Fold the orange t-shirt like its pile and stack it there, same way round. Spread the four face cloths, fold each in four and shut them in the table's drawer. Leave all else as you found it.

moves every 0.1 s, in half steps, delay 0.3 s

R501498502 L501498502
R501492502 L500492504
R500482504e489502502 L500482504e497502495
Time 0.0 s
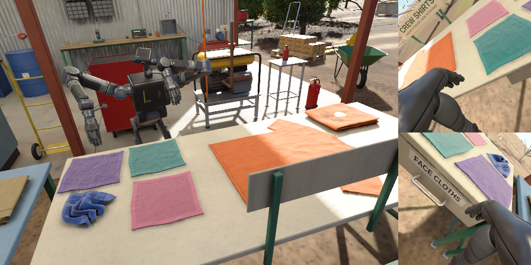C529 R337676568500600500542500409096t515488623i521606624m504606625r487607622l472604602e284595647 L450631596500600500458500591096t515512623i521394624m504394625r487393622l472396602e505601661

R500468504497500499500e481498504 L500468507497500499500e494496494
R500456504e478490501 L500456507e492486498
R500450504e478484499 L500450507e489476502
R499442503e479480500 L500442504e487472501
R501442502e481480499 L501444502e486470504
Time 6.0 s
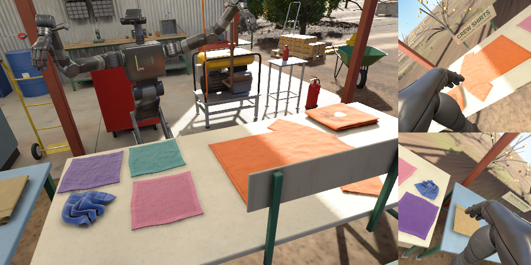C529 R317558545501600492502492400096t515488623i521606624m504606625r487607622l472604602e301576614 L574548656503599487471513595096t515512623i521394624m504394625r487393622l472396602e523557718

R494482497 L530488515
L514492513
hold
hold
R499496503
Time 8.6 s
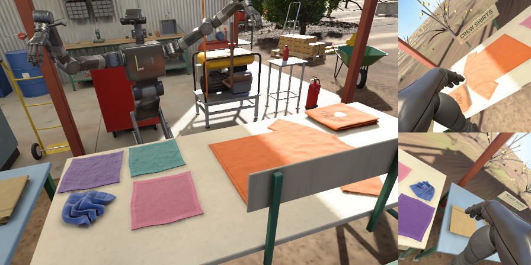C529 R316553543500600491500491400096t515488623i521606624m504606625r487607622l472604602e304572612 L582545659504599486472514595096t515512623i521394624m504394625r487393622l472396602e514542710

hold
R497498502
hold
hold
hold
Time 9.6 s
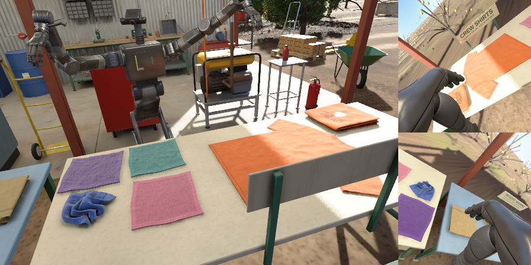C529 R316553543500600491500491400096t515488623i521606624m504606625r487607622l472604602e304572613 L582546660504599486471514595096t515512623i521394624m504394625r487393622l472396602e514542709

R534504536500482500500e484510509 L485516546504500502500e493538432
R536504539501482502500e476506514 L482518549
R544504548503478501500e472502519 L479512556504502500500e497524467
R551504556503472501500e470498520 L478510566505502501500e484498472
R559504563503468501500e467494523 L476514574505502501500e467466471
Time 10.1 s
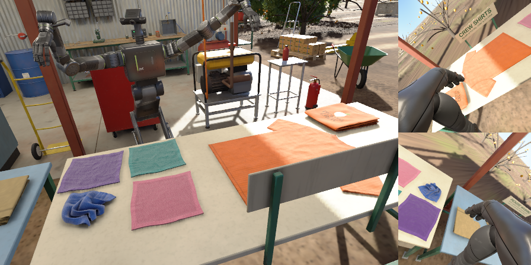C529 R321554548500600492509492401096t515488623i521606624m504606625r487607622l472604602e302573613 L580547665504599487472513595096t515512623i521394624m504394625r487393622l472396602e513546699

R564510567504466500500e468492525 L471520577506502503500e459452477
R568508569504464500500e471486526 L470520580508502502500e461452488
R570510570504464500500e479490519 L471520581508502502500e468456500
R571508572504464500500e492496507 L472520583507502500500e475462505
R573508571504464500500e503502498 L472520583507502500500e481466511
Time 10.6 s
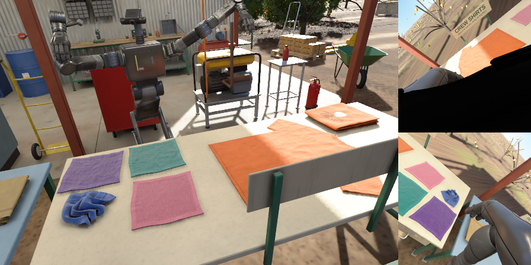C529 R337557564500600495536495407096t515488623i521606624m504606625r487607622l472604602e293572620 L573552684502600491473509596096t515512623i521394624m504394625r487393622l472396602e506542691

R573506571504462500500e503496498 L471518581508502502500e486470515
R573508571504462500500e505492497 L471518581e490474519
R571508572504464500500e510492494 L472518583505500501500e491472524
R573510571503464501500e518496487 L472520583505500501500e489468529
R554506554503472501500 L478514561505502501500e489472525
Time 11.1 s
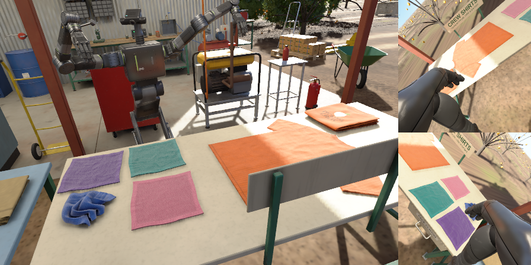C529 R354559582501600498563498422096t515488623i521606624m504606625r487607622l472604602e293571620 L566558704501600497474504597096t515512623i521394624m504394625r487393622l472396602e501534693

R528502528503484501500 L488506532e495484515
L497500506503500501500
hold
hold
hold
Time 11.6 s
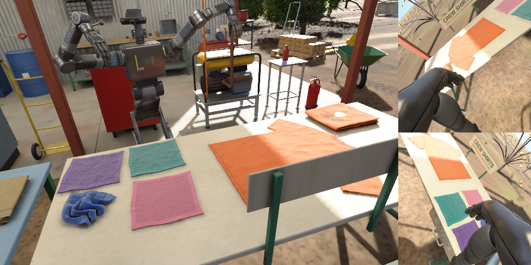C529 R365561593500600500577500436096t515488623i521606624m504606625r487607622l472604602e295570618 L561561716500600499475501597096t515512623i521394624m504394625r487393622l472396602e499528698

hold
R500502500 L501502502
R500510500e507518492 L500510500e509524492
R501524497e511534487 L501524497e511540491
R501536497e515550482 L501536497e509548492
R501546497e513558483 L501544497e506546494
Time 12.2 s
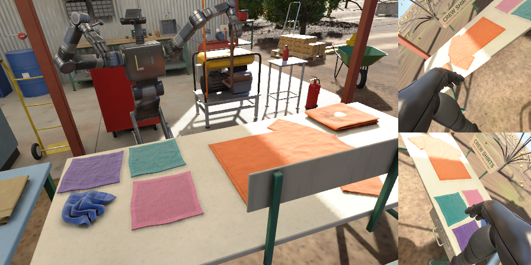C529 R365561592500600500577500436096t515488623i521606624m504606625r487607622l472604602e296571618 L561561716500600500475500597096t515512623i521394624m504394625r487393622l472396602e500530697

R499554498e508562486 L499552498e504546491
R499558498e505562488 L500558500e503548489
R499552498e506558487 L499552498502500499500e504546491
R500550500e510556485 L499548498e503544494
R500548500503500501500e511556482 L499546498501500502500e503544494
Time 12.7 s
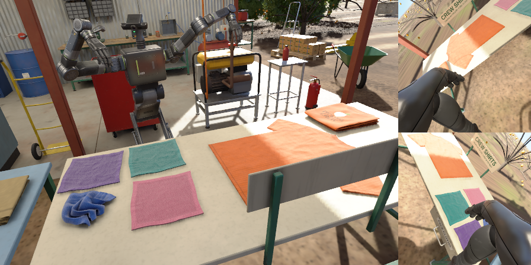C529 R365571592500600500577500436096t515488623i521606624m504606625r487607622l472604602e298582615 L562571716500600500474500597096t515512623i521394624m504394625r487393622l472396602e501539695

R500548500e509554483 L500546500e506544494
R500542500e509550483 L500542500e506542494
R500540500e509548483 L500540500e503540494
R500542500e509550483 L498542501e503540494
R500540500e509548483 L498540501e503540494
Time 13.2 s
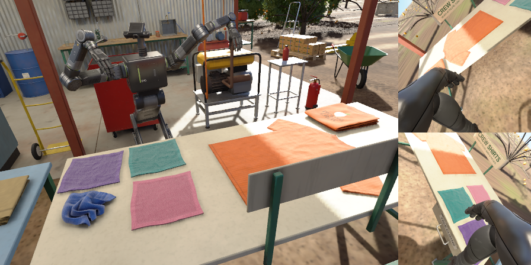C529 R365584591500600501576501436096t515488623i521606624m504606625r487607622l472604602e300597611 L562584715500600501474499597096t515512623i521394624m504394625r487393622l472396602e502551693

R500542500e507548484 L500542500e503540494
R498542501e504548486 L500542500e503540494
R498542501e500546488 L498542501e503540494
R498542501e497542490 L498540501e501538495
R498542501e497542490 L499540503e502540496
